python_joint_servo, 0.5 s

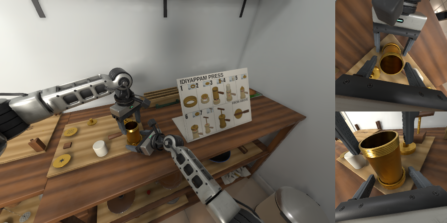R joints 27 -11 -39 70 -129 42 -46, 481 210 29, 31 86 -41, 94 -34 0, 88. L joints 77 43 -76 92 -100 95 -67, 485 218 113, 0 1 -100, -91 40 0, 72. Torso joints 395. Base. Camera 126 12 481, 79 11 -61, 14 -99 0
right.servo_j([0.473, -0.187, -0.686, 1.217, -2.255, 0.737, -0.800])
right.gripper.move(0.088)
left.servo_j([1.341, 0.758, -1.331, 1.606, -1.742, 1.662, -1.166])
left.gripper.move(0.072)
torso.move(0.395)
base.move(0.000, 0.000, 0.000)

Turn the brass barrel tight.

right.servo_j([0.488, -0.192, -0.703, 1.191, -2.244, 0.716, -0.797])
left.servo_j([1.304, 0.748, -1.278, 1.602, -1.768, 1.696, -0.166])
